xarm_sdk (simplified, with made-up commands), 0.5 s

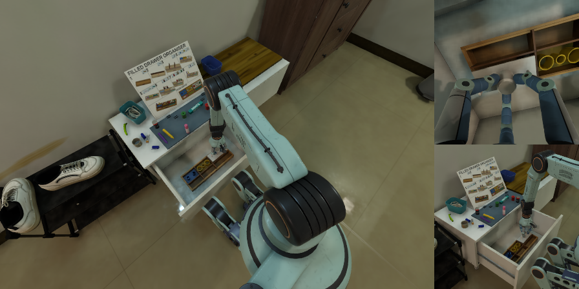R 416 -153 82, -8 5 -100, 71 70 -2, 28, tips 0 -22 146, 19 11 146, -19 11 146. Base. Camera 71 167 1051, 34 -32 -89, -68 -73 0
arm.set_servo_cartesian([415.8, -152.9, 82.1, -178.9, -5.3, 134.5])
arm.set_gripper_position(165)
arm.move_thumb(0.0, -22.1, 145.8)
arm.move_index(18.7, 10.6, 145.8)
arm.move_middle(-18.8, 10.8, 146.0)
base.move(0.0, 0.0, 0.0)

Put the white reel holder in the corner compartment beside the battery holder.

arm.set_servo_cartesian([412.9, -150.2, 74.4, -178.9, -5.3, 134.5])
arm.set_gripper_position(75)
arm.move_thumb(0.0, -3.9, 137.3)
arm.move_index(-3.6, -3.0, 132.8)
arm.move_middle(3.2, -3.2, 132.0)
base.move(-0.1, 0.1, 0.0)
